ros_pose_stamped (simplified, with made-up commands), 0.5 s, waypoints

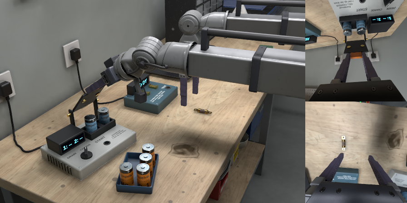R 672 -63 87, 0 0 -100, 0 100 0, 80. L 850 176 189, 81 -14 -57, 17 99 0, 36. Camera 287 840 597, 44 -76 -47, -87 -49 -3
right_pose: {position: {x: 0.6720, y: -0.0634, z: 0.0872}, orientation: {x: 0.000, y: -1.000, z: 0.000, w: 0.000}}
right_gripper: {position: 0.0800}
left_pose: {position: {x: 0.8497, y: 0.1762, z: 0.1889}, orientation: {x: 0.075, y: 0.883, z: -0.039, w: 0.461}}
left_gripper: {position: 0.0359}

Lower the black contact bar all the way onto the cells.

right_pose: {position: {x: 0.6723, y: -0.0635, z: 0.0868}, orientation: {x: 0.000, y: -1.000, z: 0.000, w: 0.000}}
left_pose: {position: {x: 0.8189, y: 0.1816, z: 0.1372}, orientation: {x: 0.076, y: 0.942, z: -0.024, w: 0.325}}
left_gripper: {position: 0.0300}
